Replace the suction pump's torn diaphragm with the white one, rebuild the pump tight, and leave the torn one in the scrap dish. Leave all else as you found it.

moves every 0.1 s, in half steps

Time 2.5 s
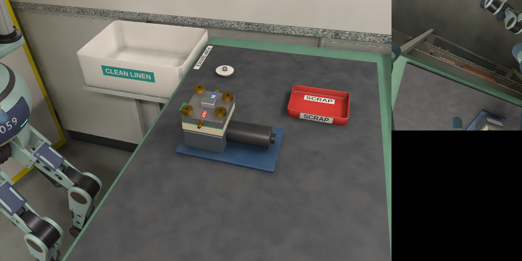C541 R394584360500600501541500591142t500418647i571541647m429541647e360486432

hold
B504501502
B514505509
B528510517
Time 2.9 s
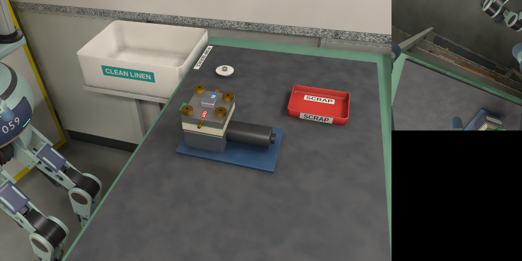C541 R397584361500600500540500592142t500418647i571541647m429541647e363486432

B541515524
B550519530
B554521533
B553521533
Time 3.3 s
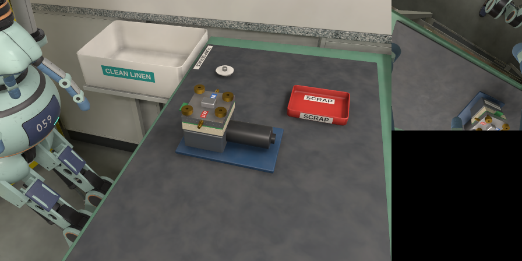C541 R427585364500600500532500595142t500418647i571541647m429541647e386486432

B550519531
B543516526
B532512519
B518506511
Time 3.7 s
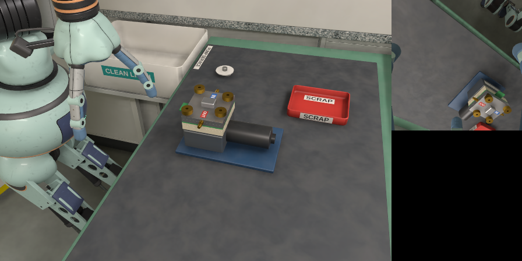C541 R456585371499600500523500597142t500418647i571541647m429541647e408486434

hold
hold
hold
hold
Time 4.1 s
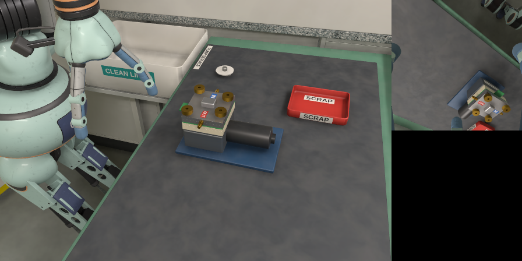C541 R455584371500600500523500597142t500418647i571541647m429541647e409486435

hold
hold
hold
R507504505500528500500t500503500i497498500m503498500
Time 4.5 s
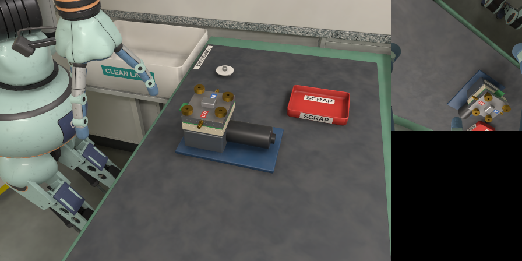C541 R456585371500600500526500597142t500418647i571541647m429541647e409486435

R516508510499556498500t500512500i490494500m510494500
R523510515499566498500i490494500m510494500
R523510517500570500500t500510499i491495499m509495499
R527512519502574499500t500507499i491495499m509495499
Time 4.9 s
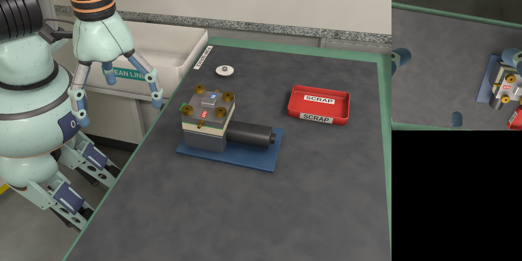C541 R461587374500600500570500571120t500431646i559534647m441534647e411487435

R530514519502574499500t500506500i490495500m510495500
R534514521500574500500t500505500i489494500m511494500
R535514523500574500500t500506500i489494500m511494500
R535516523502576499500t500507500i490494500m510494500
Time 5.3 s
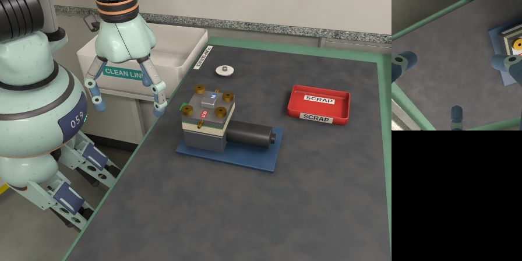C541 R468590379499600500597501522096t500439646i546527646m454527646e413487434

R532516522502574499500t500508500i490494500m510494500
R532514522502574499500t500509500i490494500m510494500
R535514523500574500500t500509500i490494500m510494500
R534516521500572500500t500509500i490494500m510494500
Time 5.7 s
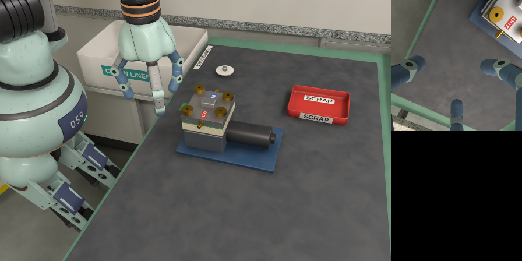C541 R474593383499600500596501474074t500448646i536521647m464521647e417489433

R532516522500574497500t500511500i490494500m510494500
R532514522500576497500t500512500i490494500m510494500
R532514522502574499500t500512500i490494500m510494500
R535516523502574499500t500512500i496497500m504497500
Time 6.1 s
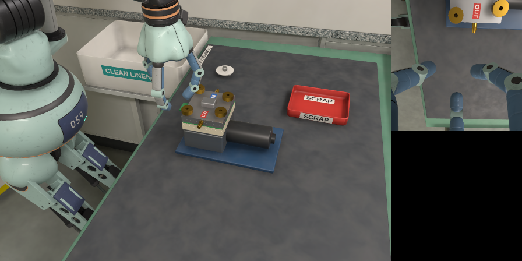C541 R483597389500600500563500422044t500464647i523513647m477513647e421490433

R535516523500574500500t500512500i496498500m504498500
R534516524500576500500t500506500i499499500
R534514521502574499500t500508497i485492494m515492494
R534514521502574499500t500504500i499499500m501499500
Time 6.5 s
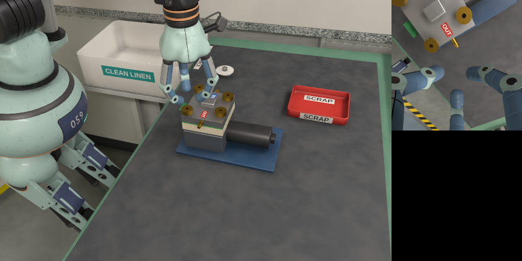C541 R490600394500600500511500401025t500475645i516509645m484509645e426493432

R532516522500574500500t500511496i488493494m512493494
R534516524499574498500t500501502i506503503m494503503
R532516522500574497500i505503502m495503502
R534514521502574499500
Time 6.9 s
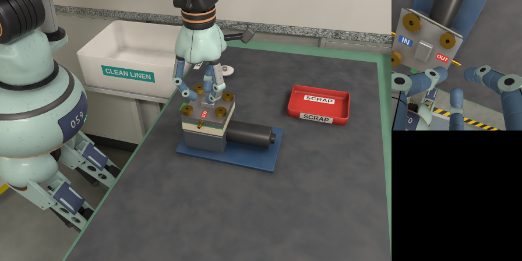C541 R497603399500600500456500410027t500477647i518510646m482510646e430495432

R532514520502574499500
R528514518500574500500
R526512518500574500500
R521510516500574500500
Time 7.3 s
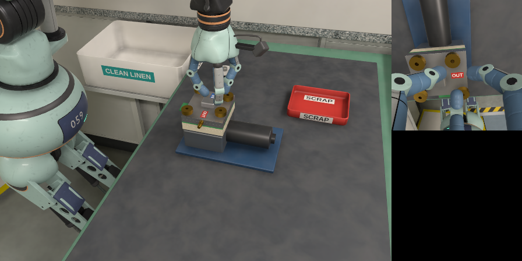C541 R503606403499600500415500448030t500477647i520511646m480511646e435498432

R516506513502568499500
R508504506502542499500
hold
R500500500500502500500
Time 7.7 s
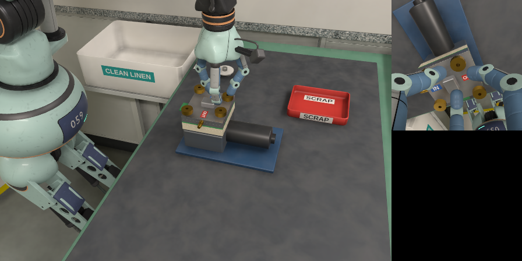C541 R505607404500600500404500471030t500477647i520511646m480511646e437499432

hold
hold
R502528496
R501552492
R502552493
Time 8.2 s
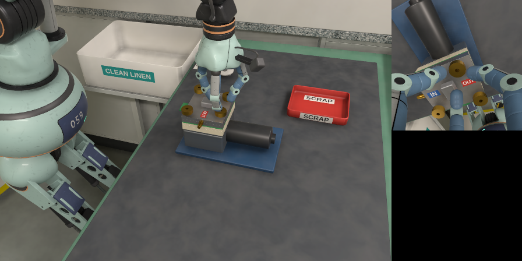C541 R505613403500600500404500471030t500477647i520511646m480511646e439501431

R500538497
R500520500
hold
hold
Rt500506499i496498500m504498500
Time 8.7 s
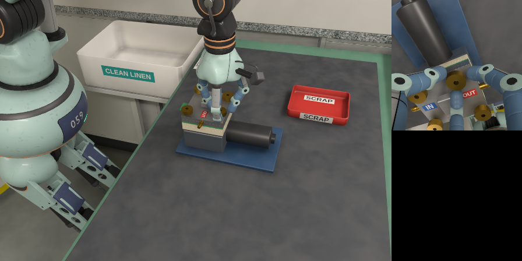C541 R505618403500600500404500471030t500477647i520511646m480511646e442503430

R501500502500498500500
R501500502500496500500t500506500i496498500m504498500
R500500500500488500500t500499500i496498500m500499500
R500500500499452498500t500501500i499500500m501499500
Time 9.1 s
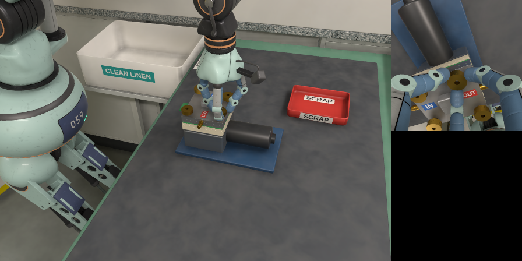C541 R506618403500600500406500467023t500481647i517510647m482510647e442503430

R500500500499412498500t500507497i492495496m509495496
R500500500498394501500t500514494i485491491m517491491
R500500500498390501500t500518490i478486485m524487485
R500500500500390500500m523488486
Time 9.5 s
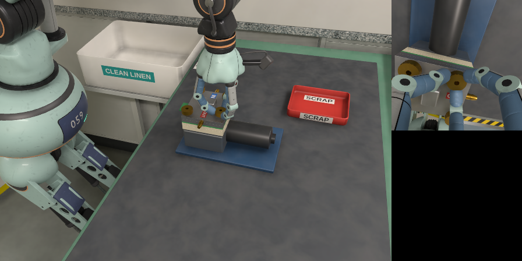C541 R506618403500600500452500412019t500483646i514509646m484509646e442503430

R499498498500392500500t500517491i480487487
R499498498500392500500
R500498500500392500500
R500498500500392500500
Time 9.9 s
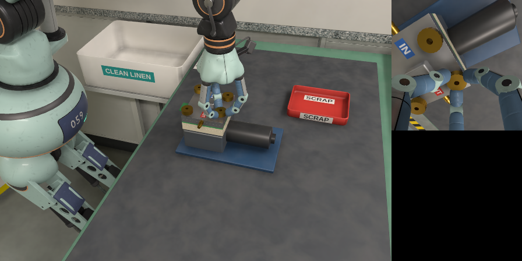C541 R505618403500600500531500405019t500483646i515509646m484509646e441503430

R500498497498390501500
R500498497498392501500
R502498499500392500500
R502498499500390500500
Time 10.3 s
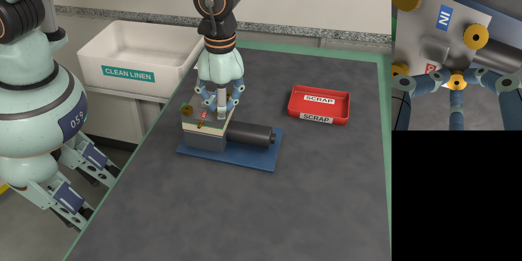C541 R505618403500600500591501459019t500483646i515509646m484508646e442503430

R502498499499390498500
R502498499499392498500
R502498499500392500500
R502498499500390500500
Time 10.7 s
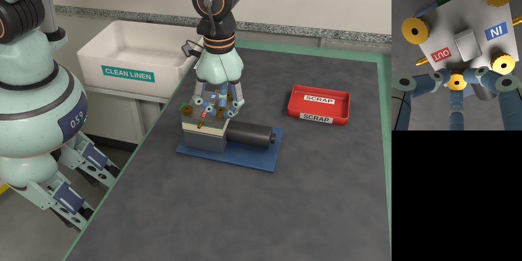C541 R505618403500600500596500529019t500483646i515509646m485509646e441503430

R502498499500390500500
R502498499497392500500
R502498499497390500500
R500500500500390500500
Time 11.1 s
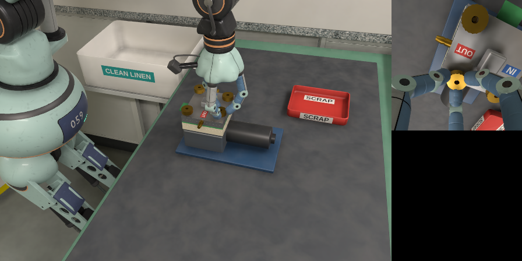C541 R505618403500600500534500594019t500483646i512512645m484508646e441503430

R502500499500390500500i483484488
R502498499499388498500
R501498502499390498500
R500498500498392501500
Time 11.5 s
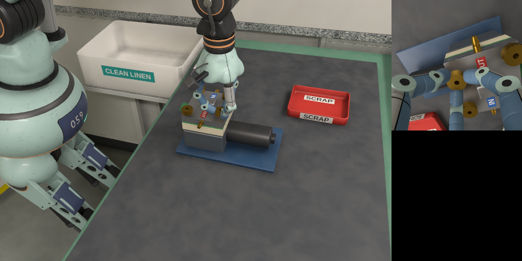C541 R505618403500600500454500589019t500483646i514510646m485509646e441503430

R502500499498398501500
R500500500500436500500
R500498500
R500500500500496500500t500515493i484488490m518490489
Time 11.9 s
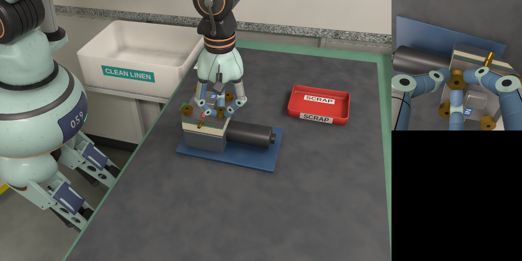C541 R505618403500600500418500557019t500483646i514509646m485509646e441503430

Rt500512495i487490493m515492492
hold
R500498500t500509496i490492495m511494494
R502494499500502500500t500503498i496497498m504498498
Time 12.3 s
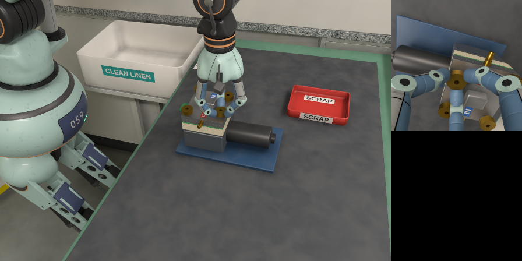C541 R505618403500600500417500556019t500482646i515510646m484509646e441503430

R500490500500512500500t500499500i501500500m499500500
R500486500502550499500t500497500i502501500m498501500
R500486500502588499500t500497500i502502500m497501500
R500494500500608500500t500497500m497502500
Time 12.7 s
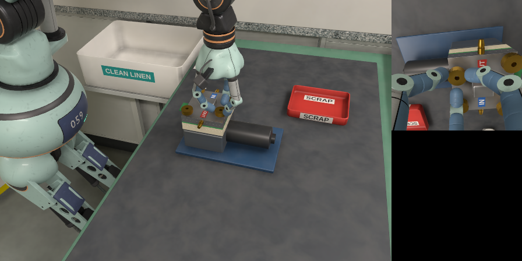C541 R505615403500600500452500588025t500479646i517511646m482510646e440502430

R500500500500610500500t500498500i503501500
R500500500500610500500t500498500
R500500500500608500500i502500500m499501500
R500500500501612502500
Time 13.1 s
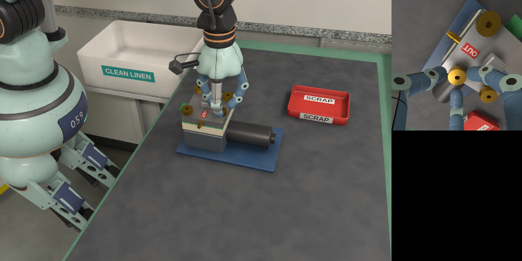C541 R505615403500600500532500595030t500477646i519512646m480511646e440502431

R500500500503612500500i501500500
R500500500502612499500
R500500500500610500500
R500500500500608500500
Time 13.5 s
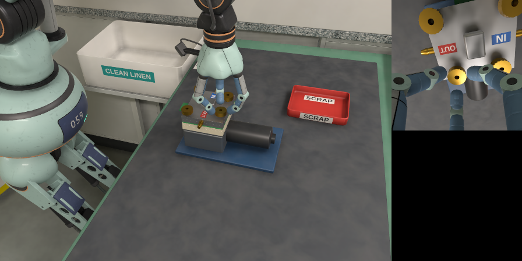C541 R505615403500600500592500539030t500477646i520512646m480512646e440502431

R500500500500612500500
R500500500500610500500
R500500500502610499500
R500500500502610499500
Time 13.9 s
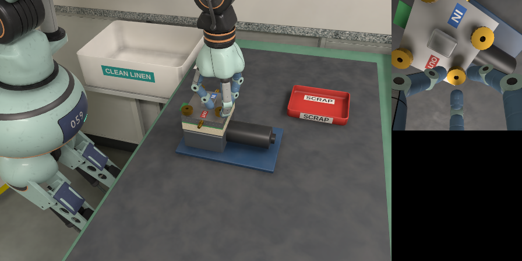C541 R506615403500600500590500457030t500477646i520512646m480512646e440502431

R500500500500610500500
R500500500500610500500
R500500500502610499500
R500500500502610499500
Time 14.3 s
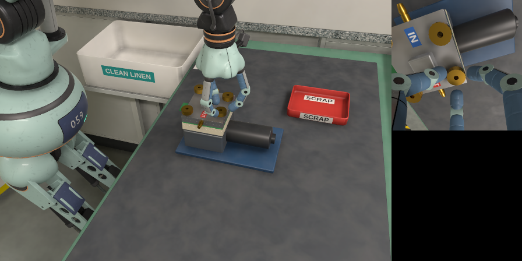C541 R506615403500600500530500404030t500477646i520512646m480512646e440502431

R500500500500612500500
R500500500500610500500
R500500500502610499500
R500500500502610499500
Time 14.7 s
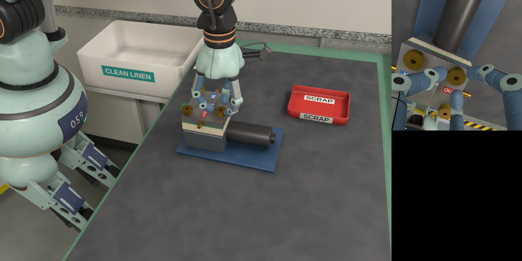C541 R506615403500600500449500414030t500477646i520512646m480512646e440502431

R500502500500612500500
R500510500500612500500
R500516500500602500500
R500512500500562500500
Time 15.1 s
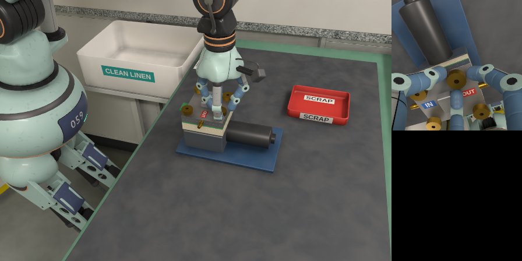C541 R505617403500600500404500474030t500477646i520512646m480512646e441503430

R500504500500524500500
hold
hold
R501500502500498500500t500504500i496498500m503497500
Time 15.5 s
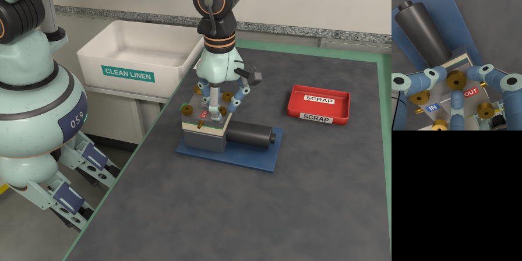C541 R505617403500600500402500478030t500477646i520512646m481512646e441503430

R498500501
R498500501500496500500t500504500i496498500m503497500
R500500500500488500500t500505500i496498500m503498500
R500500500500450500500t500499500i499500500m504498500
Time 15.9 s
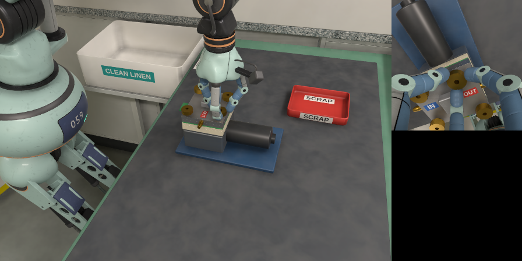C541 R505617403500600500405500469022t500481647i516510647m483510647e441503430

R500500500500410500500t500503499i496497498m504498498
R500500500500394500500t500509495i488492493m512494493
R500500500500390500500t500516493i482488489m518491489
R500500500500390500500t500516492i481487488m519490489
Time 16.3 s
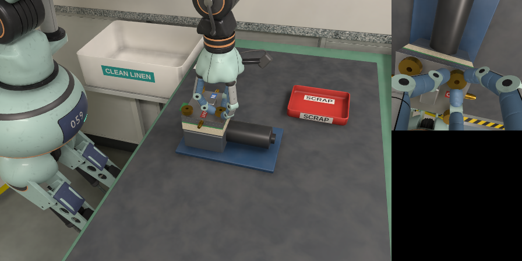C541 R505618403500600500456500410019t500482646i515510646m485508646e441503430

R500498500500390500500m519491489
R500498500500390500500t500514493
R500498500500390500500
R500498500500390500500
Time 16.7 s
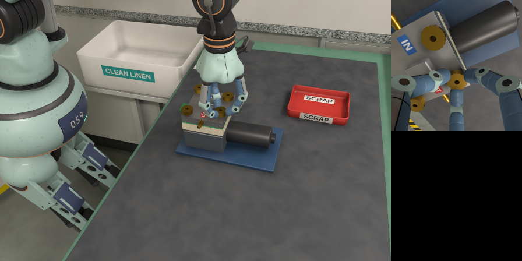C541 R505617403500600500537500407019t500483646i515510646m485508646e441503430

R500498500499390498500
R500498500499390498500
R500498500498390501500
R500498500498390501500
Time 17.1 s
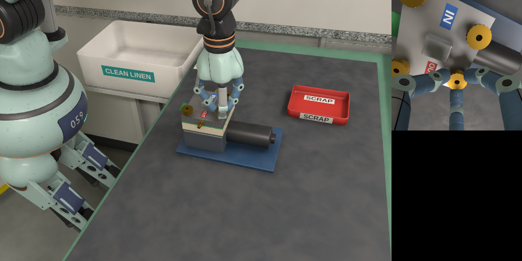C541 R505617403500600500594500465019t500483646i515510646m485508646e441503430

R500498500500388500500
R500498500500390500500
R500498500498388501500
R501498502498388501500i482486488m519491489
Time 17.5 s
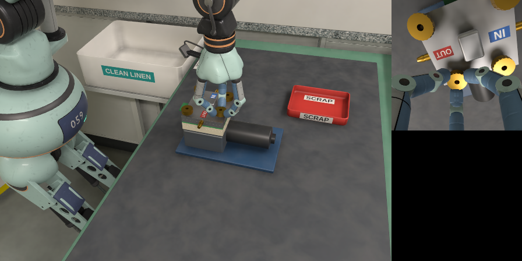C541 R505617403500600500589500546019t500483646i515510646m485508646e441503430

R500498500500390500500
R500498500500390500500
R498498501499390498500
R498500501499390498500
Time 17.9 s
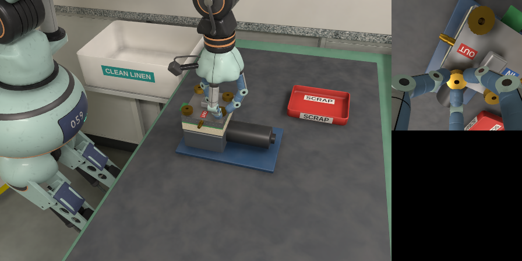C541 R505617403500600500526500597019t500482646i515509646m485508646e441503430

R500500500500390500500
R500498500498388501500
R500498500498390501500
R500498500500390500500
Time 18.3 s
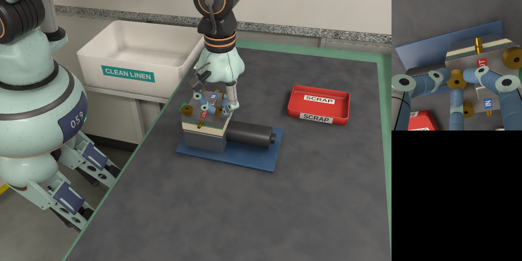C541 R505617403500600500445500584019t500482646i515509646m485509645e441503430

R500500500500396500500
R500500500499436498500
R500498500500476500500
hold
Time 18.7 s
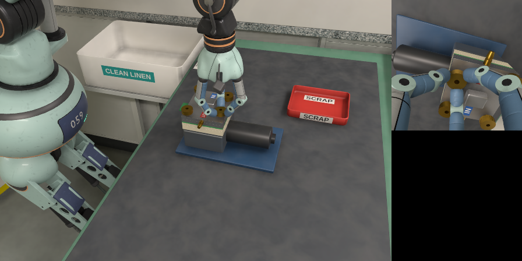C541 R505617403500600500417500556019t500482646i516509646m485509645e441503430

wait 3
R499498498
hold
hold
R499492498500502500500t500507497i490493495m510495496
R499488498500512500500t500499500i499500500m501500500
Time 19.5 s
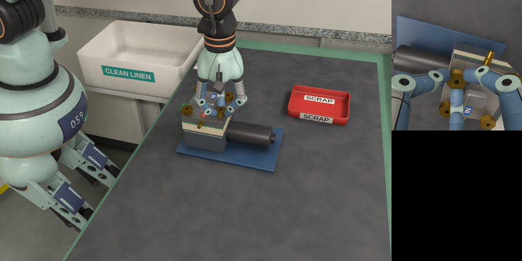C541 R505617403500600500418500557019t500482646i516509646m485509646e441503430

R499486498500550500500t500498500i502501500m498501500
R500486500500588500500t500497499i503502499m497501499
R500496500500606500500t500497500i503502500
R500500500500610500500t500497500i503502500m497502500
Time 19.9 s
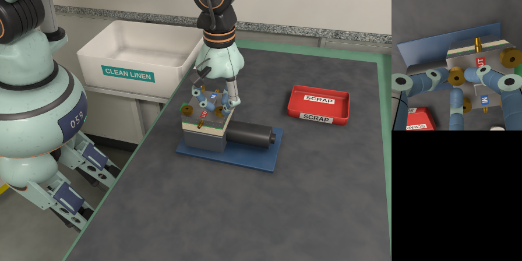C541 R505615403500600500451500587024t500480646i517510646m483510646e440502431

R500500500500612500500t500498501i502501501
R498500501502610499500m498501501
R498500501502610499500
R500500500500610500500t500499500i501501500
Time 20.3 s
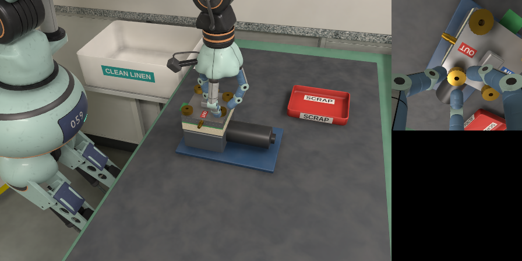C541 R505615403500600500542500591030t500477647i520511647m480511646e440502431

R500500500500612500500
R500500500500612500500
R500500500502610499500
R500502500502610499500
